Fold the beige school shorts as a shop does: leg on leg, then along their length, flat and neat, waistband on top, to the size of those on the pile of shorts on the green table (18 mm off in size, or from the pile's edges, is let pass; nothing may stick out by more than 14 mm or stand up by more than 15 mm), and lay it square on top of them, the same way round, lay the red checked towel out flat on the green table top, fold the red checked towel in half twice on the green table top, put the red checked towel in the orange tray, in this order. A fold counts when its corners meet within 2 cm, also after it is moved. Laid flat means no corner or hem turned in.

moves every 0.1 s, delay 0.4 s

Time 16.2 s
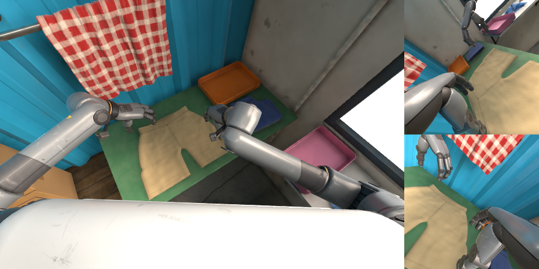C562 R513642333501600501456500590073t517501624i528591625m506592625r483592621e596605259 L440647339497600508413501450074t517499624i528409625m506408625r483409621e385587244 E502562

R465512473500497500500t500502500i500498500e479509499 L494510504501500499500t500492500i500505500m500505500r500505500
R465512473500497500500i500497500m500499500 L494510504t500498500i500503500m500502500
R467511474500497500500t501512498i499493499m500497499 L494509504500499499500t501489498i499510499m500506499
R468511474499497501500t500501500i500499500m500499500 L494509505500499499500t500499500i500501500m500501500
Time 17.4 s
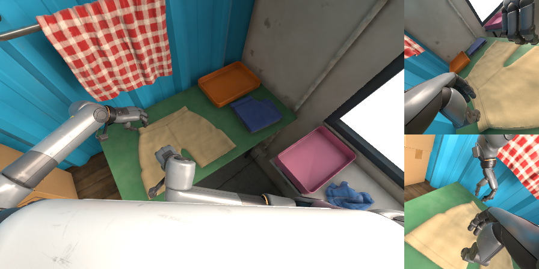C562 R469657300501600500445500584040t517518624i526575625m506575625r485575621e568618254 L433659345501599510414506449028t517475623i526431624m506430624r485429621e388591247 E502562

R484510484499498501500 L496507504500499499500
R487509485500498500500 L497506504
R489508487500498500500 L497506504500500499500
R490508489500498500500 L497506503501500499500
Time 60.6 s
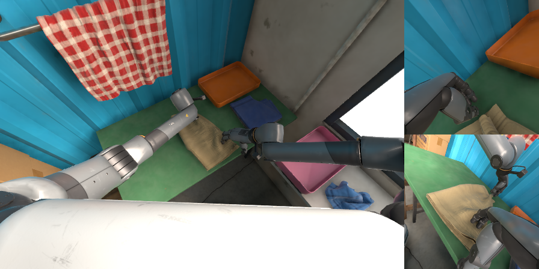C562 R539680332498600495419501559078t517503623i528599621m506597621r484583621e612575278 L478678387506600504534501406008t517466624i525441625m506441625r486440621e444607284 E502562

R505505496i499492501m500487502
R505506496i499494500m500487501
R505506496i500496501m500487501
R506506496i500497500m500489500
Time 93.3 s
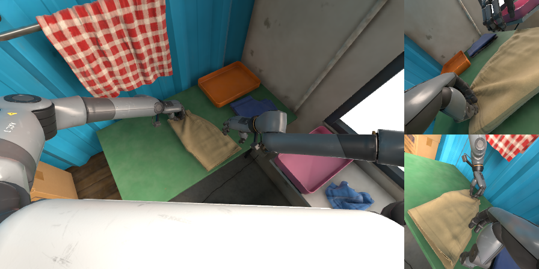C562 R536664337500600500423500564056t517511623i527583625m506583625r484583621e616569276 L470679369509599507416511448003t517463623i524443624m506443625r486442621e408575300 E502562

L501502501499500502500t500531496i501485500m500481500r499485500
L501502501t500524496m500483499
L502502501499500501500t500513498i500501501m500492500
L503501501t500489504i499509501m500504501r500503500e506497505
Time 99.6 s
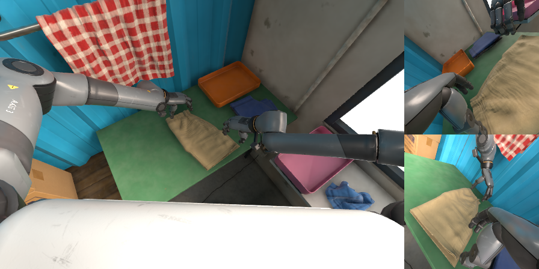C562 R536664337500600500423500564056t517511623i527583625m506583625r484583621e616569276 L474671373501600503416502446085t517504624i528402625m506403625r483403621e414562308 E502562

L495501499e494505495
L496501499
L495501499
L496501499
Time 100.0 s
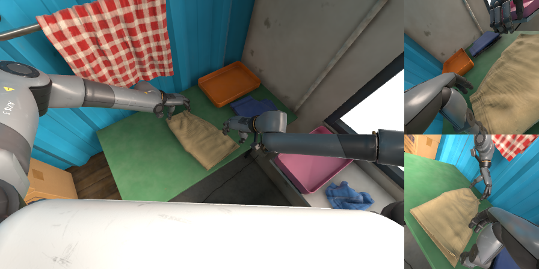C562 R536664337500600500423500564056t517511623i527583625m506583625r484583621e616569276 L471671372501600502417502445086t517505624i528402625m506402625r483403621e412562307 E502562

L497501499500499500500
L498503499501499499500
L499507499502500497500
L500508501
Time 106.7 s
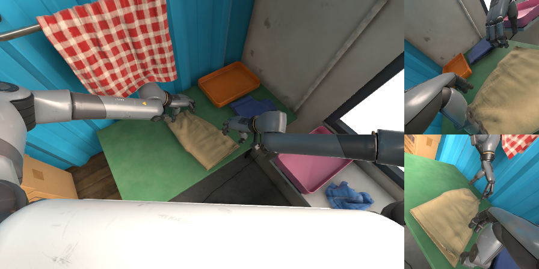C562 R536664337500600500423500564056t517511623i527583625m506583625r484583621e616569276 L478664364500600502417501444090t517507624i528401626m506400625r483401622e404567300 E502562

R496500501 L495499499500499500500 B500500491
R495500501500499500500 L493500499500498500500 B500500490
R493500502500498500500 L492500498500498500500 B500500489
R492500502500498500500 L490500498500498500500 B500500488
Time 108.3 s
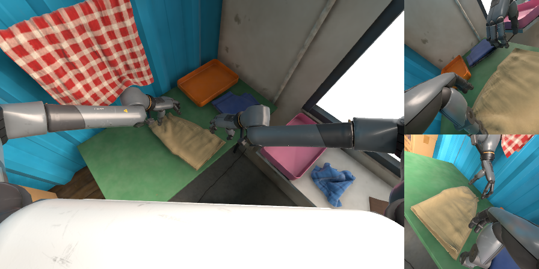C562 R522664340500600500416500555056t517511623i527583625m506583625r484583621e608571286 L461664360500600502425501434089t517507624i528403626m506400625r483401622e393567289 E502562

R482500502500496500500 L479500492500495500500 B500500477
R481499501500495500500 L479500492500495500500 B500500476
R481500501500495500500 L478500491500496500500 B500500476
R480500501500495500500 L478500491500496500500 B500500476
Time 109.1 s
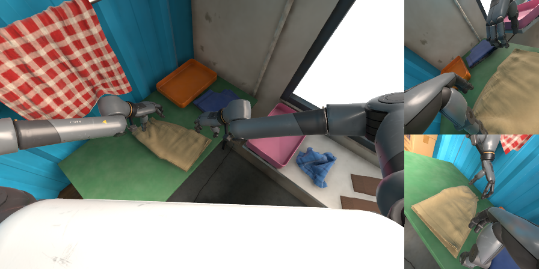C562 R506664342500600500410500543056t517511623i527583625m506583625r484583621e596570297 L443664354499600502434501425089t517507624i528403626m506400625r483401622e384565277 E502562

R480499499500495500500 L479500488500495500500 B500500476
R480500499501495500500 L478500488500495500500 B500500476
R480500498501495500500 L478500487500495500500 B500500477
R480499498500495500500 L480500487500495500500 B500500477
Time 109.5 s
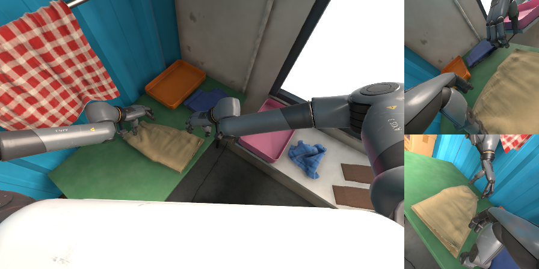C562 R497664342500600500407500536056t517511623i527583625m506583625r484583621e589569302 L434664349499600502440501420089t517507624i528403626m506400625r483401622e380564269 E502562

R481499497500495500500 L480501487500496500500 B500500477
R481500497500496500500 L481501488499496500500 B500500477
R481500497500496500500 L481500488499495500500 B500500478
R482500497500495500500 L482500487500495500500 B500500479
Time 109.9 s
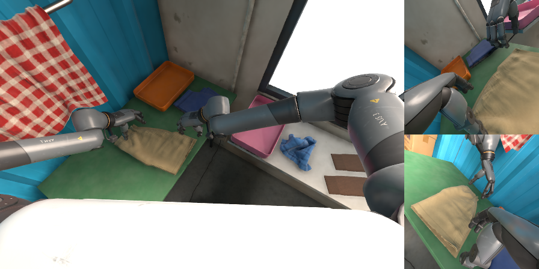C562 R488664341500600500404500529056t517511623i527583625m506583625r484583621e581568306 L424664344499600502446501416089t517507624i528403626m506400625r483401622e377562261 E502562

R483500497500495500500 L482500486500496500500 B500500480
R482499497500496500500 L483500486500496500500 B500500480
R483500496500496500500 L484500487500496500500 B500500481
R485500496500496500500 L485500488500496500500 B500500482
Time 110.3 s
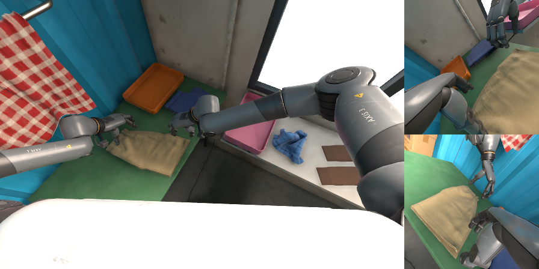C562 R480664340500600500402500522056t517511623i527583625m506583625r484583621e573567309 L416664338499600501452500412089t517507624i528402626m506400625r483401622e375560254 E502562

R485500496500497500500 L485500488500496500500 B500500483
R486499496500497500500e484496502 L486500488500496500500 B500500484
R487499496500496500500e484495502 L487500488500496500500 B500500485
R487500496501496500500e484496502 L488500489500497500500 B500500487
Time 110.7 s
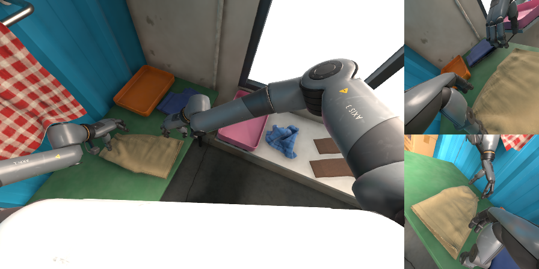C562 R472664339500600500401500515056t517511623i527583625m506583625r484583621e565565311 L408664332499600501458501409089t517507624i528402626m506400625r483401622e374559247 E502562

R488500496501497500500 L489501489500497500500 B500500488
R489499497500498501500 L490500490500497500500 B500500489
R490500497500498501500 L491500491500498500500 B500500490
R492500497500498500500 L493500493500498500500 B500500491
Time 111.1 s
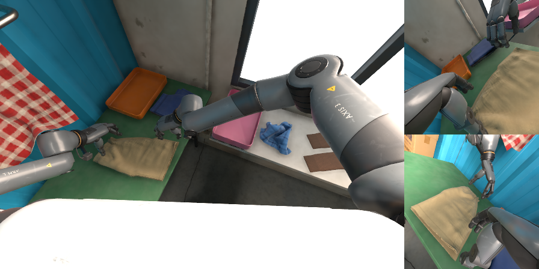C562 R466664337500600500401500510056t517511623i527583625m506583625r484583621e557563312 L402664327499600501463501407089t517507624i528402626m506400625r483401622e373558241 E502562

R492500497500498500500 L493500493500498500500 B500500492
R493500498500498500500 L494500494500498500500 B500500494
R494500498 L495500494 B500500495
R495499498500499500500 L496500495500499501500
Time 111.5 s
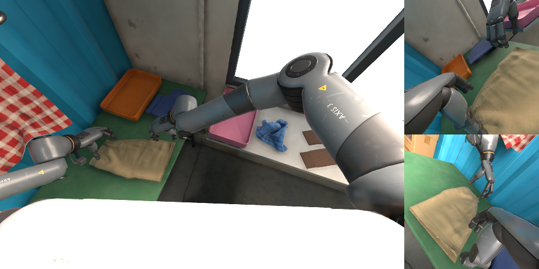C562 R461664335500600500400500506056t517511623i527583625m506583625r484583621e553562312 L398664323499600501467501406089t517507624i528402626m506400625r483401622e373557236 E502562

R496499498500499500500 L496500496 B500500498
L498500497500499500500
R500500498e496497501 L500499499 B501500500
R500501497 L500500496 B503500500
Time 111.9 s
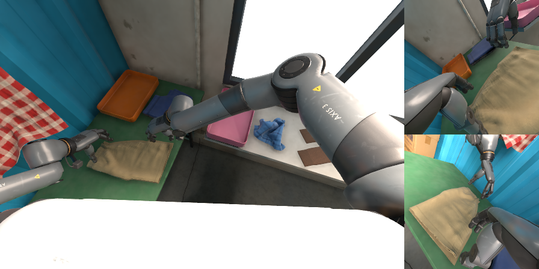C562 R458664334500600500400500504056t517511623i527583625m506583625r484583621e550562312 L395664320499600501469501405089t517507624i528402626m506400625r483401622e374557233 E502562

R499500496 L499501495 B504500500
R500500494 L500500495 B505500501
R500500493 L500499493 B507500501
R500500491500499500500 L499500491 B509500501
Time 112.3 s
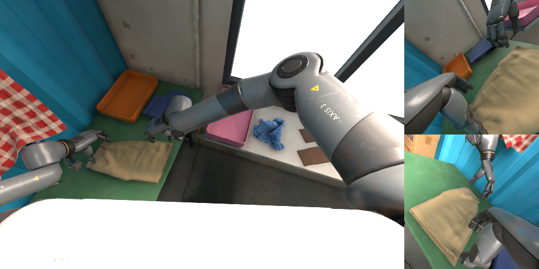C562 R457664334500600500400500503056t517511623i527583625m506583625r484583621e549562312 L395664319499600501470501405089t517507624i528402626m506400625r483401622e374557232 E502562

R500500490 L500500491 B510500500
R500500490 L500500490 B511500500
R500500488 L500500488 B512500500
R500500486 L500500487 B513500500
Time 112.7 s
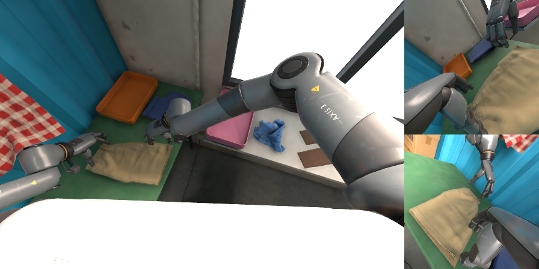C562 R457664331500600500400500503056t517511623i527583625m506583625r484583621e549562311 L394664316499600501470501405089t517507624i528402626m506400625r483401622e374557229 E502562

R500500486 L500500486 B514500500
R499500486 L500500485 B514500500
R499500485 L499500485 B515500500
R499500483 L499500484 B516500500
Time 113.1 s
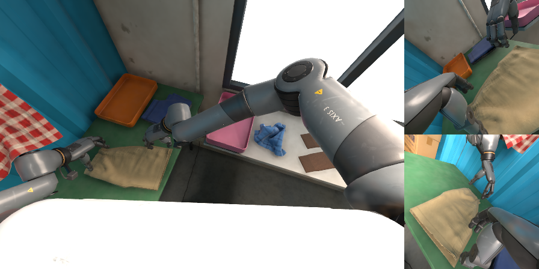C562 R457664326500600500400500502056t517511623i527583625m506583625r484583621e552565310 L394664311499600501470501405089t517507624i528402626m506400625r483401622e375556224 E502562

R500500483 L499500484 B516500500
R500500484 L500500484 B516500500
R500499484 L500500484 B516500500
R499499484 L499500484 B516500500
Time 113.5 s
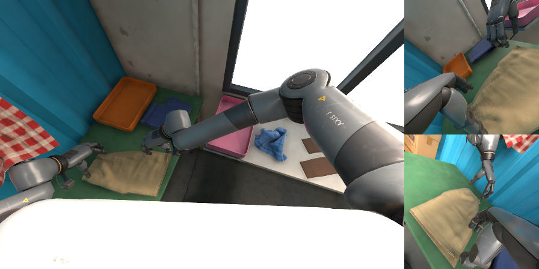C562 R456664319500600500400500502056t517511623i527583625m506583625r484583621e556570309 L394664305499600501470501405090t517507624i528402626m506400625r483401622e376555218 E502562

R499500483 L499500484 B516500500
R499500484 L499500484 B516500500
R500500485 L500500485 B515500500
R500500486 L500500486 B514500500
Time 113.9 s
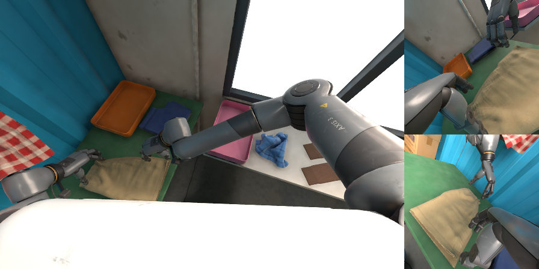C562 R456664312500600500400500502056t517511623i527583625m506583625r484583621e559574307 L394664298499600501470501405090t517507624i528402626m506400625r483401622e378555212 E502562

R500500486e502505497 L500500487 B513500500
R500499488e501503498 L499500487 B513500500
R500500488e502504497 L499500488 B512500500
R500500490 L500501490 B510500500
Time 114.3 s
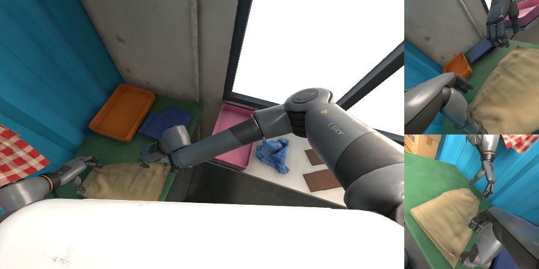C562 R456664305500600500400500502056t517511623i527583625m506583625r484583621e561578305 L394664291499600501470501405090t517507624i528402626m506400625r483401622e380553206 E502562

R500500491 L500500492 B508500500
R500499492 L500500492 B507500500
R500500493 L500500493 B506500500
R499500496 L500500495 B505500500
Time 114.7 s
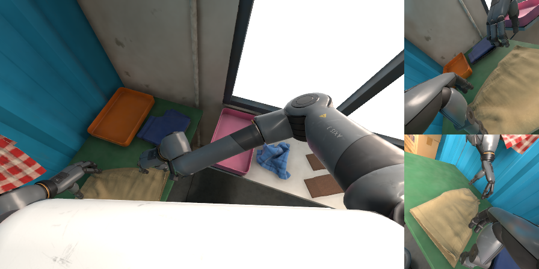C562 R456664300500600500400500503056t517511623i527583625m506583625r484583621e562581304 L393664285499600501470501405090t517507624i528402626m506400625r483401622e382552202 E502562

R499500498
R500500499 L500500499 B501500500
R501500499 L500500500
R501499500500501500500 B501500502
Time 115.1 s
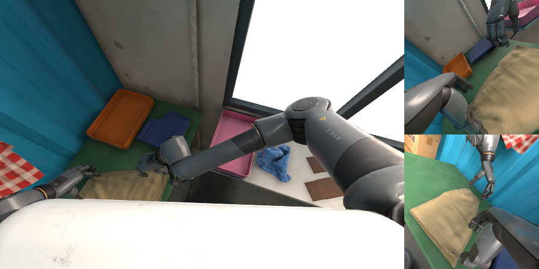C562 R456664297500600500400500502056t517511623i527583625m506583625r484583621e563583303 L393665283499600501470501405090t517507624i528401626m506400625r483401622e383552200 E502562

L501499501 B500500503
R501500501 B500500505
R502501501 L501500502 B500500506
R502500501 L502500502500501500500 B500500508
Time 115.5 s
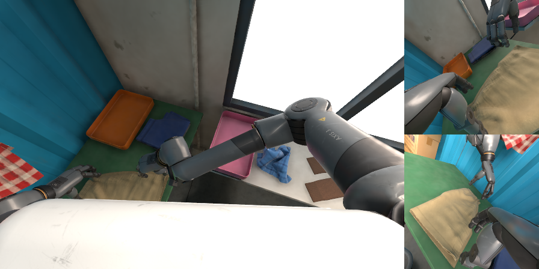C562 R456664297500600500400500503056t517511623i527583625m506583625r484583621e563583303 L393665282499600501470501405090t517507624i528401626m506400625r483401622e384552200 E502562

R503500501500501500500 L503500504 B500500509
R504500502500502500500 L503500505500502500500 B500500510
R504500502500502500500 L504500506 B500500510
R505500503500502500500 L505500508500502500500 B500500511
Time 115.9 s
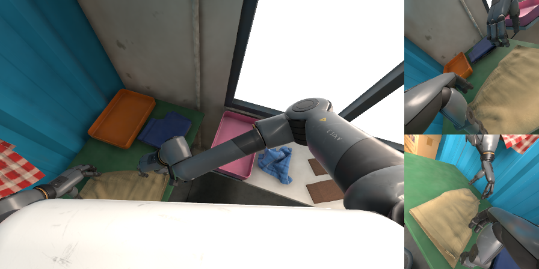C562 R456664297500600500400500503056t517511623i527583625m506583625r484583621e563583303 L394664283499600501470501405090t517507624i528401626m506400625r483401622e383552201 E502562

R506500503500502500500 L505500508500502500500 B500500513
R506500503500502500500 L505500508500502500500 B500500514
R506499503500502500500 L506499508500503500500 B500500515
R507499504500503500500 L506499510500503500500 B500500516
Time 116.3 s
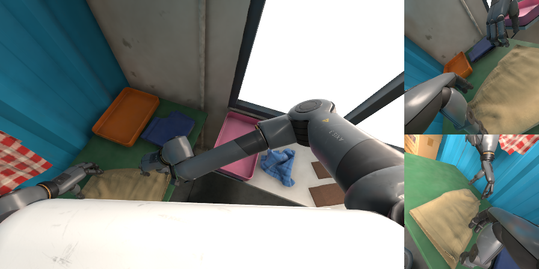C562 R458664298500600500400500506056t517511623i527583625m506583625r484583621e565584302 L395665285499600501467501406090t517507624i528401626m506400625r483401622e382552203 E502562

R508500504500503500500 L507500511500503500500 B500500517
R509500504500503500500 L508500511500503500500 B500500518
R509500504500503500500 L509500511500503500500 B500500518
R510500505500504500500 L510499512501504500500 B500500519
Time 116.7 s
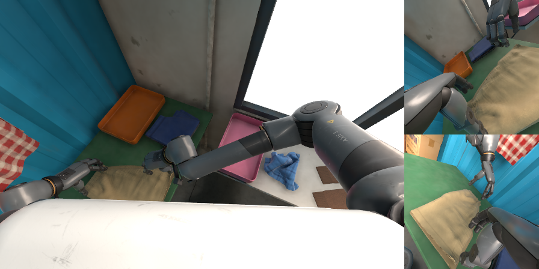C562 R461664299500600500400500509056t517511623i527583625m506583625r484583621e568584301 L398664289499600501463501407090t517507624i528401626m506400625r483401622e380553207 E502562

R510500505500504500500 L510499513500504500500 B500500520
R511500504500504500500 L510500513500504500500 B500500521
R511500504500504500500 L511500513500504500500 B500500522
R512500505500504500500 L511500513500504500500 B500500523
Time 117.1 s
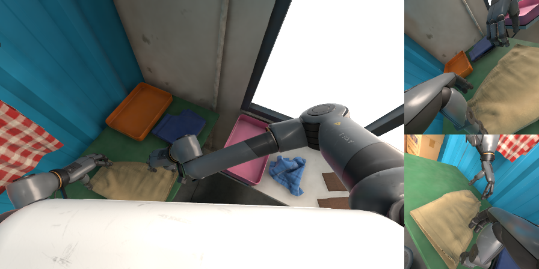C562 R464664301500600500401500514056t517511623i527583625m506583625r484583621e572585300 L401665294499600501459501409090t517507624i528401626m506400625r483401622e378553212 E502562

R512500504500504500500 L512500514500504499500 B500500523
R512500504500504500500 L513500514500504499500 B500500523
R513500504500504500500 L514499514500504500500 B500500523
R514500504500505500500 L514499515500505500500 B500500524
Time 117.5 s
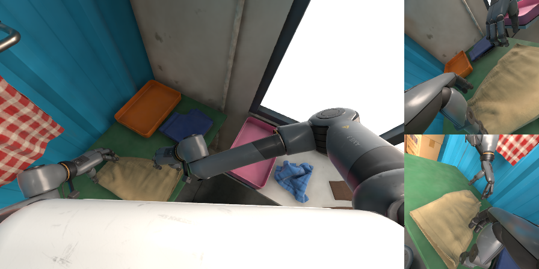C562 R469664303500600500402500520056t517511623i527583625m506583625r484583621e578586297 L406665300499600501453500411090t517507624i528401626m506400625r483401622e376554219 E502562

R514500504500505500500 L514500515500505500500 B500500524
R513500504500505500500e511498496 L515500514500505500500 B500500524
R514500504500505500500e511498496 L515499514500505500500e498500523 B500500525
R514500503500504500500e512499494 L515499514500505500500e499500524 B500500525
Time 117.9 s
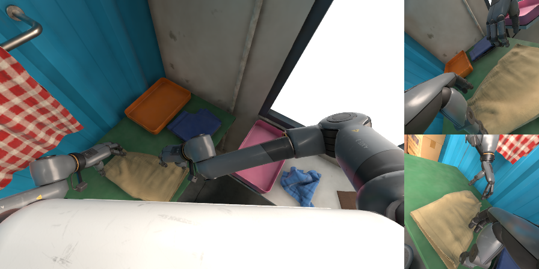C562 R475664305500600500404500527056t517511623i527583625m506583625r484583621e583586295 L411665306499600501448501415090t517507624i528401626m506400625r483401622e375555227 E502562

R514500503500504500500e512500492 L516500513500505500500e500501523 B500500525
R515500503500505500500 L516500513500505499500e500500523 B500500524
R515500502500505500500 L516499513500505499500e501501522 B500500524
R515500503500505500500 L517499513500505500500 B500500524
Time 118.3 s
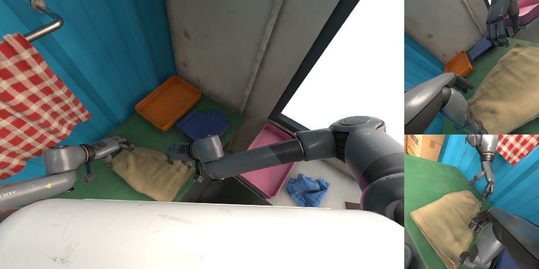C562 R481664307500600500406500534056t517511623i527583625m506583625r484583621e589586292 L418664313499600501441500419090t517507624i528401626m506400625r483401622e373555237 E502562

R514500502500505500500 L517500513500505500500 B500500524
R514500501500505500500 L517500512500504500500 B500500523
R514501501500505500500 L517499511500504500500 B500500523
R514500501500504500500 L517499511500505500500 B500500523
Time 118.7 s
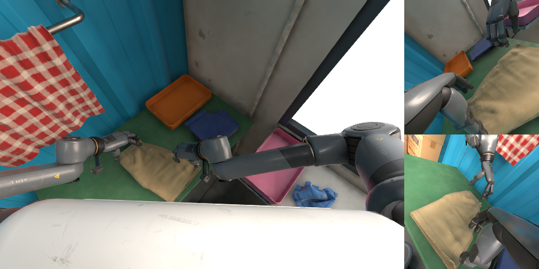C562 R488664308500600500409500541056t517511623i527583625m506583625r484583621e594586288 L425664318500600501436501424090t517507624i528401626m506400625r483401622e374555247 E502562

R514500501500504500500 L516500511500505500500 B500500522
R514500501500505500500 L517500510500505500500 B500500521
R513500501499505500500 L517499509500505500500 B500500520
R513500500500504500500 L516499509500504500500 B500500520
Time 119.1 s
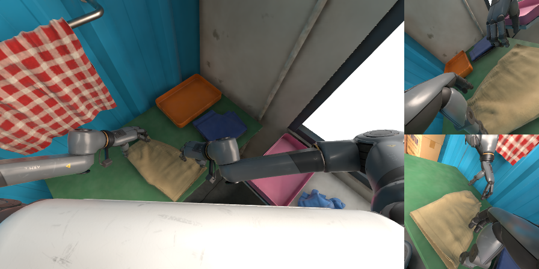C562 R494664309500600500412499548056t517511623i527583625m506583625r484583621e599586283 L432664324499600501431501428090t517507624i528401626m506400625r483401622e375556256 E502562

R512500499500504500500 L515500509500504500500 B500500519
R512500500500504499500 L514500508500504500500 B500500518
R511500500500504499500 L515500507500504500500 B500500517
R511501499500504500500 L514500507500503500500 B500500516
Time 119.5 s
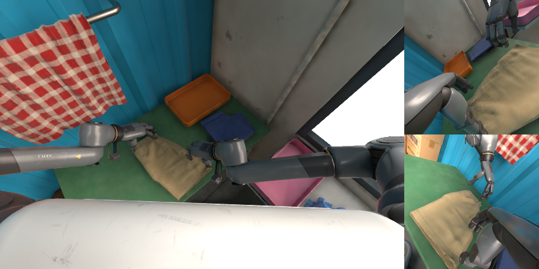C562 R500664309499600500416500554056t517511623i527583625m506583625r484583621e604585279 L439664328499600501425501434090t517507624i528401626m506400625r483401622e377556265 E502562

R510500499500503500500 L513499506500503500500 B500500515
R510500499500503500500 L513499505500503500500 B500500514
R509500499500503500500 L512500505500503500500 B500500513
R508500500500503500500 L511500505500503500500 B500500512
